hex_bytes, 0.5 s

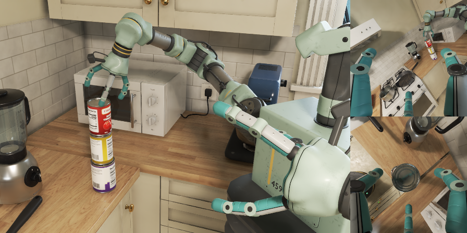R -227 400 1092, -41 91 3, -9 -7 99, 120, tips 0 -68 146, 59 34 147, -58 34 147. L 97 239 431, -69 7 72, 72 1 69, 142, tips 0 82 147, 71 -41 147, -71 -41 147. Camera 761, 1 40 92, 100 -2 0

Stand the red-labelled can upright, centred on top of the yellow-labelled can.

51A8AD4E5891B0674D2758008008008008008008008008008038127EF801800800000800800800800800800800800800
